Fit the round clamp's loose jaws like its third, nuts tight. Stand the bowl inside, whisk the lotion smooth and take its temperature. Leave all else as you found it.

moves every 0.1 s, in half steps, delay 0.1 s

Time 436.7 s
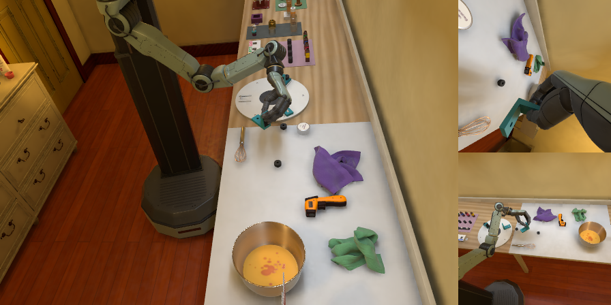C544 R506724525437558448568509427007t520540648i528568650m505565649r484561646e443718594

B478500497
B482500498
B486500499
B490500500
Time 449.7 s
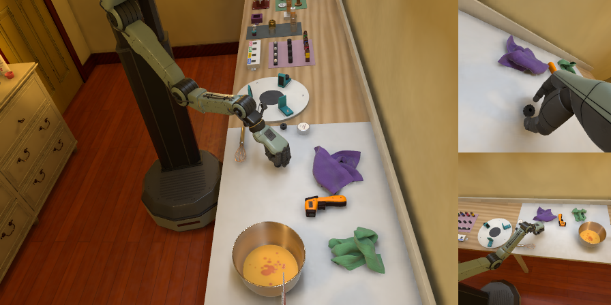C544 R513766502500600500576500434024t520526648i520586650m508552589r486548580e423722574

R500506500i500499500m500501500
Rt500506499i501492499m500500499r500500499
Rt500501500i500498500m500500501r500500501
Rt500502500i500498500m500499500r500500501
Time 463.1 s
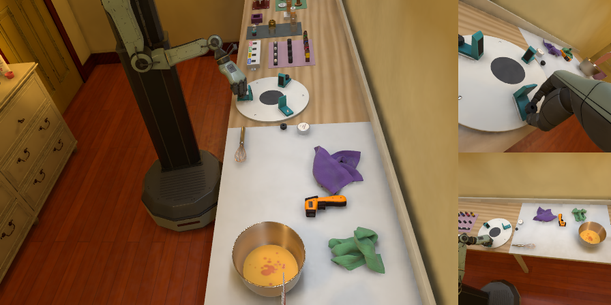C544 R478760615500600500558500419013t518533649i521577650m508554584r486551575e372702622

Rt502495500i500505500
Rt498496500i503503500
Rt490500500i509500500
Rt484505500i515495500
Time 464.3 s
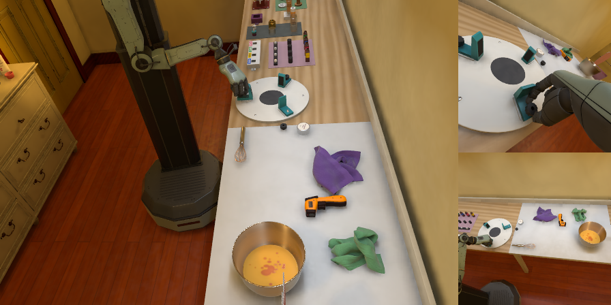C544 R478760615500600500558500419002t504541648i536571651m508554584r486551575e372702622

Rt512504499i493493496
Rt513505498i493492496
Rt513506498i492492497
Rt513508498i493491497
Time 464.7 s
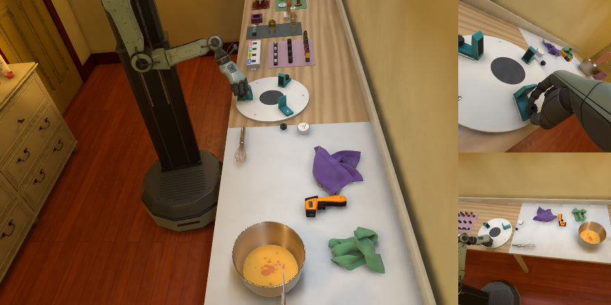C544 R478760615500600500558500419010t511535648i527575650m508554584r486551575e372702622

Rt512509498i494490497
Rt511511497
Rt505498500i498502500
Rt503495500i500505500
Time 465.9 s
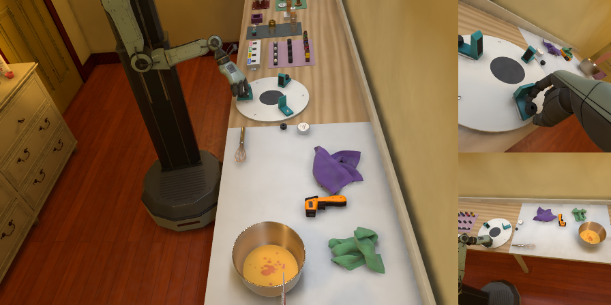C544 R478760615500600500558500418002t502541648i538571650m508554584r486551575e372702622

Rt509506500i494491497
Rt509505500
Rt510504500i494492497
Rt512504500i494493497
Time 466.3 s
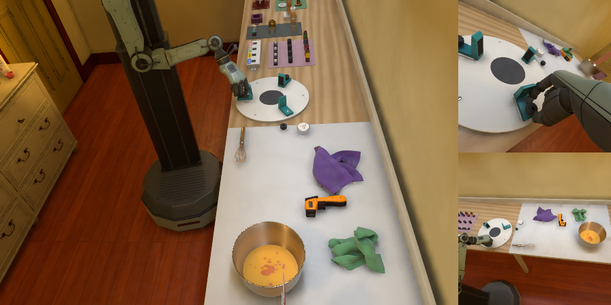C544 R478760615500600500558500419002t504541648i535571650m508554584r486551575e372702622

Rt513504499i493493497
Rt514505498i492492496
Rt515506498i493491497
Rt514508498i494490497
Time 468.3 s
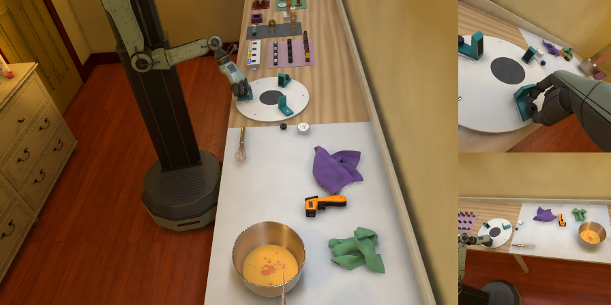C544 R478760615500600500558500419003t505541648i534572650m508554584r486551575e372702622

Rt513505498i492492496
Rt514506498i493492496
Rt514507498i494491497
Rt513509498i495490497
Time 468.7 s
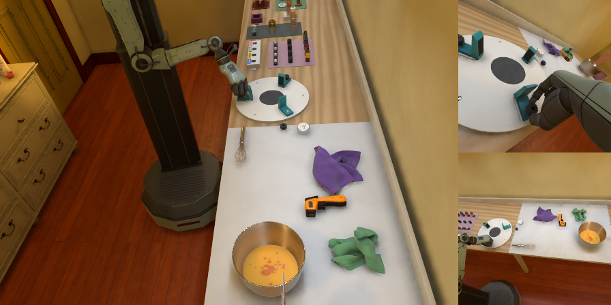C544 R478760615500600500558500419011t512535649i525576650m508554584r486551575e372702622

Rt511510497
Rt505497500i498502500
Rt503495500i500505500
Rt500495500i502504500
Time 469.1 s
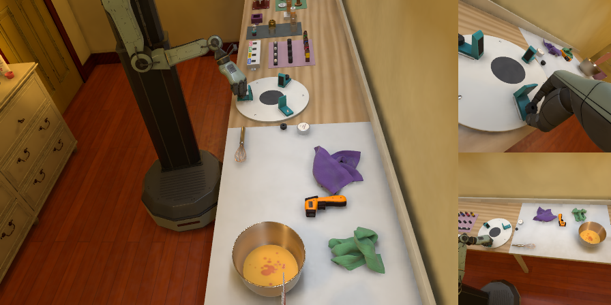C544 R478760615500600500558500419016t519531649i521578650m508554584r486551575e372702622

Rt492498500i508502500
Rt485504500i514496500
Rt483508500i516492500
Rt489510500i511491500
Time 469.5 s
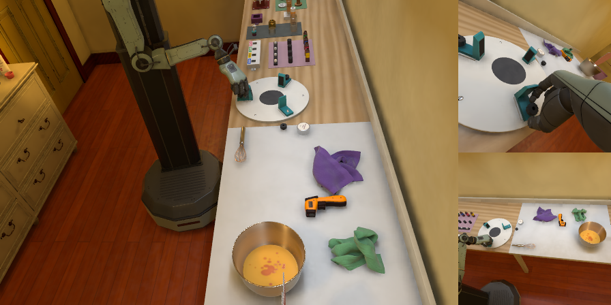C544 R478760615500600500558500419014t505532649i535576650m508554584r486551575e372702622

Rt498510500i503491499
Rt506511499i496490497
Rt509511499i493488497
Rt509505499i494491497
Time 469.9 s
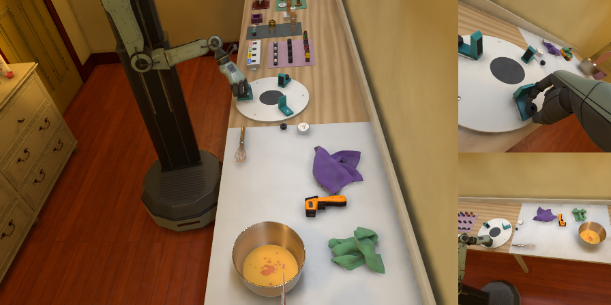C544 R478760615500600500558500418000t503542648i537570650m508554584r486551575e372702622

Rt510504500i495492497
Rt511504500i494492497
Rt512504499i494493496
Rt513505498i493493496
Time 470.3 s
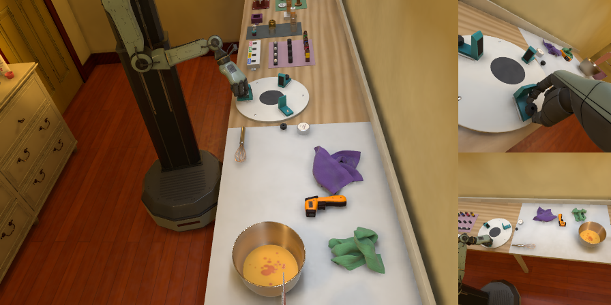C544 R478760615500600500558500419004t506540648i533572650m508554584r486551575e372702622

Rt514505498i493492496
Rt514506498i492491497
Rt514508498i494490497
Ri496490497
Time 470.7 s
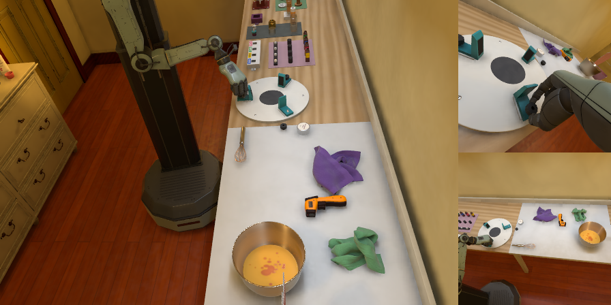C544 R478760615500600500558500419012t515534648i523576650m508554584r486551575e372702622

Rt505498500i497501500
Rt503495500i499504500
Rt502495500i501505500
Rt495497500i505503500
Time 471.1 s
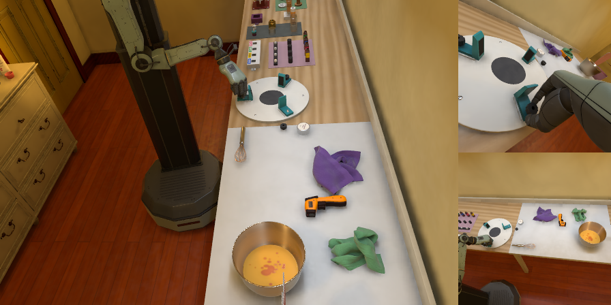C544 R478760616500600500558500419018t519530649i521580650m508554584r486551575e372702622

Rt488502500i512499500
Rt483507500i516493500
Rt486509500i514491500
Rt494510499i506491499
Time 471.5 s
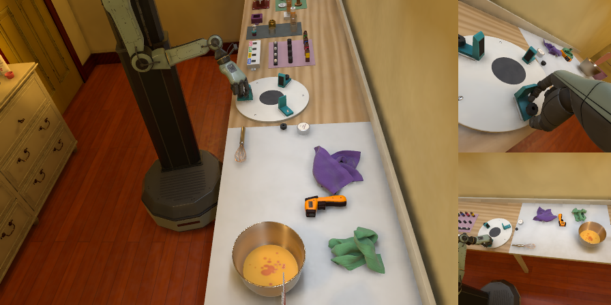C544 R478760615500600500558500419011t503534649i537574650m508554584r486551575e372702622

Rt503511499i498491498
Rt508512499i494489497
Rt510507500
Ri495491497
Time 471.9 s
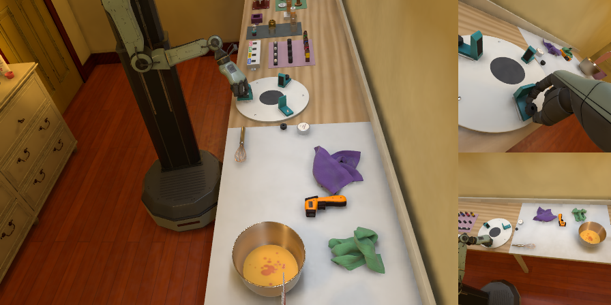C544 R478760615500600500558500418000t503542648i537570650m508554584r486551575e372702622

Rt510504500i494492497
Rt511504499i493493497
Rt512504499i493493497
Rt513505498i493492496
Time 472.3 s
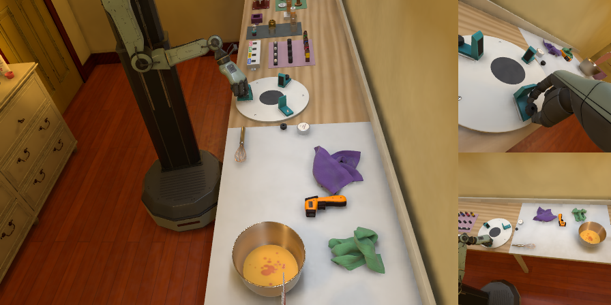C544 R478760615500600500558500419005t506539648i531573650m508554584r486551575e372702622

Rt514506498i493492496
Rt514508498i494491497
Rt513509498i496490497
Rt507498500i496501500
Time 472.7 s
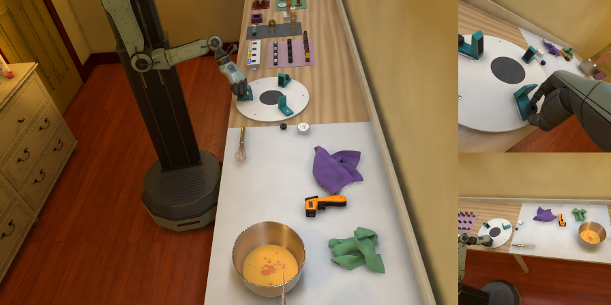C544 R478760615500600500558500419011t515535649i523576650m508554584r486551575e372702622

Rt505496500i498503500
Rt503495500i499504500
Rt499496500i503503500
Rt491500500i510500500
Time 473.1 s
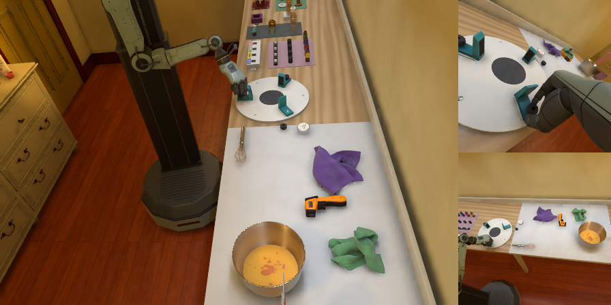C544 R478760616500600500558500419019t519529649i521580650m508554584r486551575e372702622

Rt484505500i515496500
Rt483509500i515492500
Rt490509499i509491499
Rt500510500i502491499
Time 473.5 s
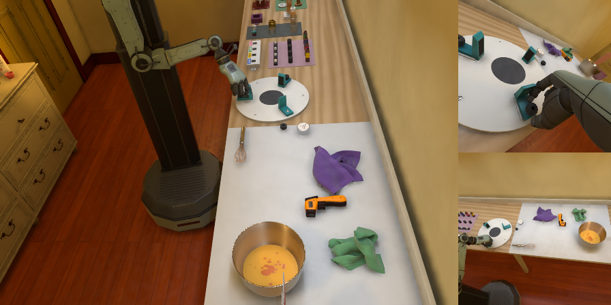C544 R478760615500600500558500419008t501536649i538573650m508554584r486551575e372702622

Rt507511499i496490497
Rt509511499i493488497
Rt509505500i494491498
Rt510504500i495492497
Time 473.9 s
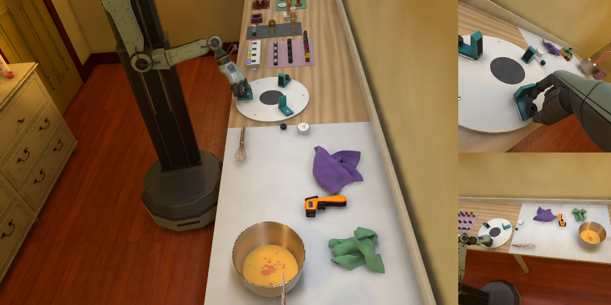C544 R478760615500600500558500419001t503542648i536570651m508554584r486551575e372702622

Rt511504500i494493497
Rt513504499i494493496
Rt514504498i493493496
Rt514506498i492492497
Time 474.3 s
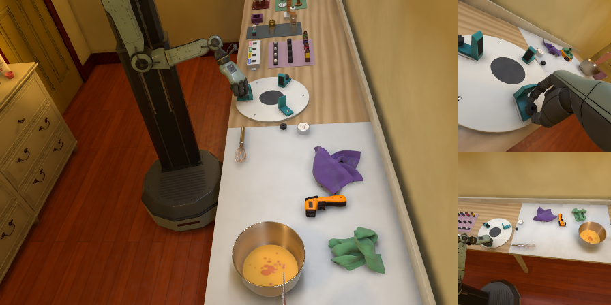C544 R478760615500600500558500419006t508538648i531574650m508554584r486551575e372702622

Rt514507498i493491497
Rt513509498i495490497
Ri497490497
Rt505497500i497502500
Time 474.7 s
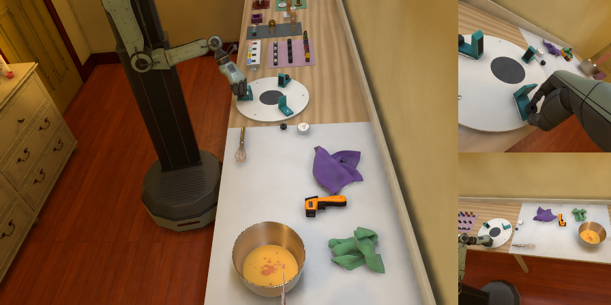C544 R478760615500600500558500419011t516534649i522576650m508554584r486551575e372702622

Rt504494500i499505500
Rt502495500i501505500
Rt495498500i507502500
Rt486503500i513497500
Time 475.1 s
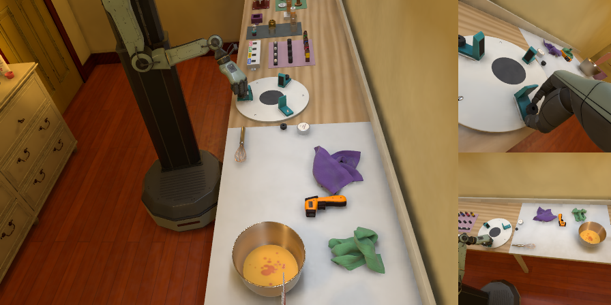C544 R478760616500600500558500419019t516529649i525581650m508554584r486551575e372702622

Rt483507500i516493500
Rt487509500i512491500
R500502500t496510499i505491499
Rt505511499i498490498
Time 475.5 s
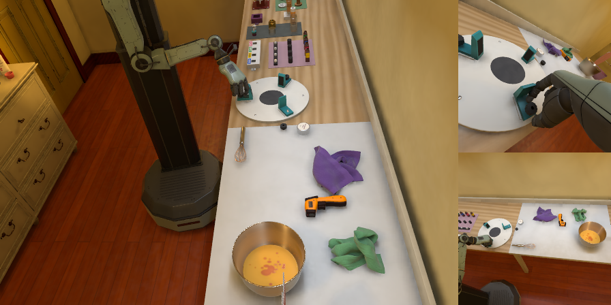C544 R478760615500600500558500418006t501538649i539572650m508554584r486551575e372702622

Rt509512499i494488497
Rt509506500i494491497
Rt509505500
Rt510504500i494493497
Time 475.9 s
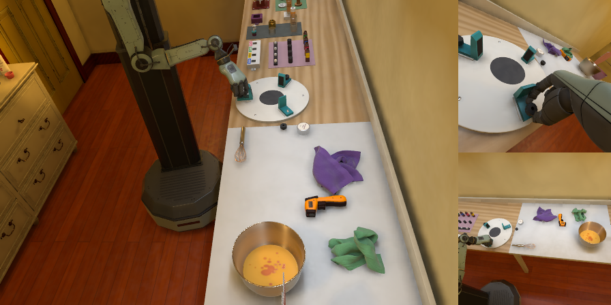C544 R478760615500600500558500419001t504542648i536570650m508554584r486551575e372702622

Rt512504499i493493497
Rt513504499i492493497
Rt514505498i492492496
Rt514507498i493492496
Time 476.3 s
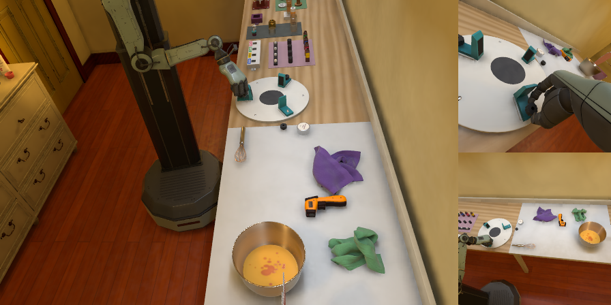C544 R478760615500600500558500419008t509537648i528574650m508554584r486551575e372702622

Rt514508497i495491496
Ri497490497
Rt506498500i497501500
Rt504495500i499504500
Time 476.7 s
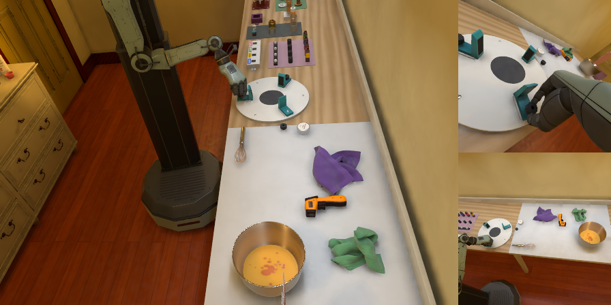C544 R478760615500600500558500419012t517534648i521576650m508554584r486551575e372702622

Rt503494500i500505500
Rt498497500i504503500
Rt489501500i510499500
Rt483506500i515494500
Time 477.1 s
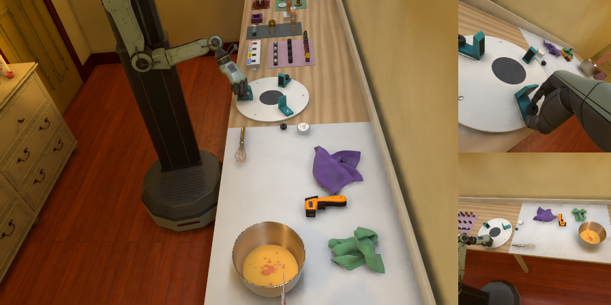C544 R478760616500600500558500419019t515529648i526580650m508554584r486551575e372702622

Rt484509500i515491500
Rt492509500i508492500
Rt502510500i500491499
Rt509512499i495489497
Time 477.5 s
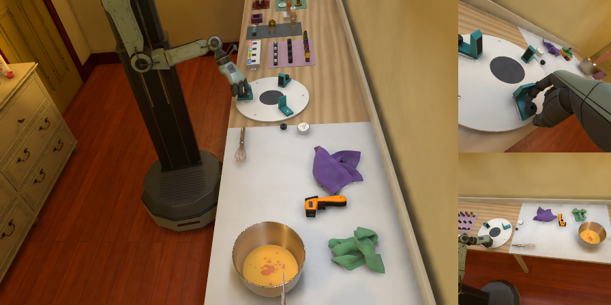C544 R478760615500600500558500418004t501539649i539571650m508554584r486551575e372702622

Rt509511499i493488496
Rt509505500i495491497
Ri495492497
Rt511504500i494492497
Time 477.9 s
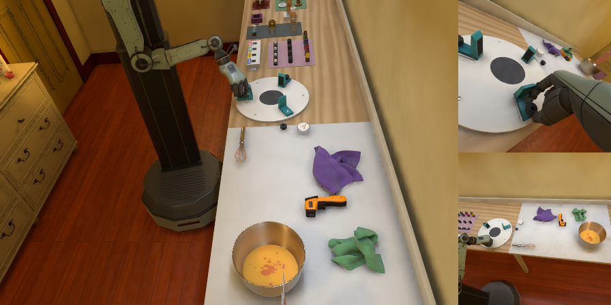C544 R478760615500600500558500419001t504542648i536571650m508554584r486551575e372702622

Rt512504499i492493497
Rt514504498i492493496
Rt514506498i492492496
Rt515508497i494491496
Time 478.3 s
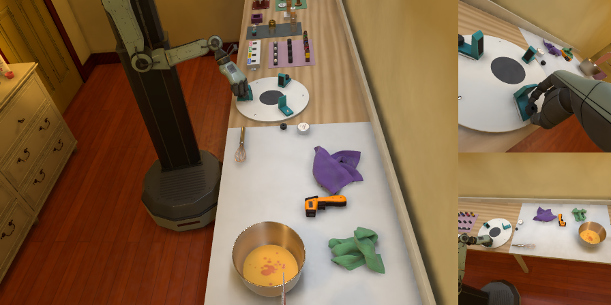C544 R478760615500600500558500419009t510536648i527575650m508554584r486551575e372702622

Ri495490497
Rt511510497
Rt504496500i498503500
Rt503494500i500505500
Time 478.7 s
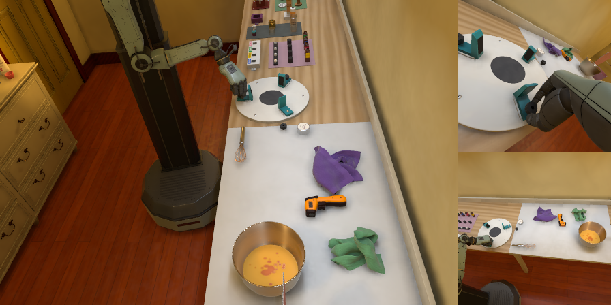C544 R478760615500600500558500419012t518534648i521577650m508554584r486551575e372702622

Rt500495500i502505500
Rt493499500i508501500
Rt486504500i514496500
Rt483508500i515492500
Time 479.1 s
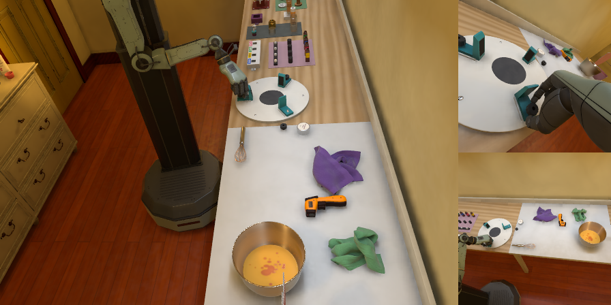C544 R478760616500600500558500419017t512530648i529579650m508554584r486551575e372702622

Rt489509500i511491500
Rt498510500i503491499
Rt506511500i497490498
Rt509511499i493488496
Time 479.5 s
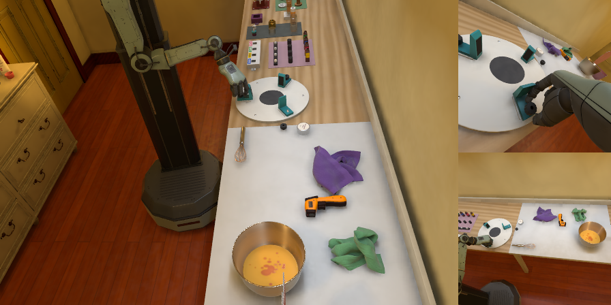C544 R478760615500600500558500418001t503542649i538571650m508554584r486551575e372702622

Rt509505500i494491497
Rt509504500
Rt511504500i495492497
Rt512504499i493492497
